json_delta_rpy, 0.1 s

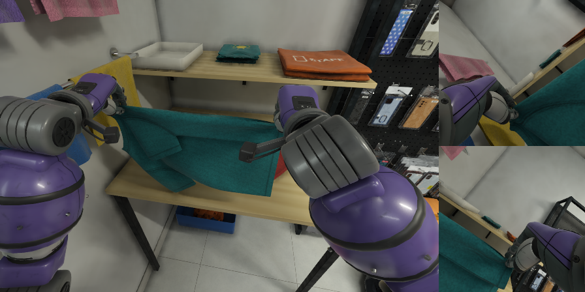R 533 -52 1153, 67 1 -74, 74 1 67, 0, tips 14 36 124, 22 50 126, 4 49 126, -13 47 121. L 530 325 1153, 64 21 -73, -74 -8 -67, 0, tips 17 -41 124, 20 -57 125, 6 -51 127, -12 -48 122. Base. Head 10 38. Camera 156 15 1361, 78 14 -61, 17 -98 0

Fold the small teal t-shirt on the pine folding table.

{"base": {"forward": -17.9, "left": 1.1, "turn_left": 0.0}}
